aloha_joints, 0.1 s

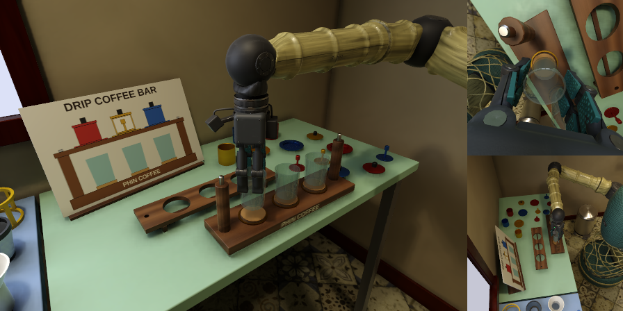R joints 105 26 88 113 104 89 -139, 602 56 129, 0 0 -100, 71 -71 0, 54. Torso joints 458. Camera 210 367 433, 74 -50 -45, -58 -82 -3
[1.831, 0.462, 1.536, 1.972, 1.821, 1.555, -2.425, 0.49, 0.458]

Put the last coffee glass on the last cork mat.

[1.831, 0.462, 1.537, 1.972, 1.822, 1.556, -2.425, 0.44, 0.459]
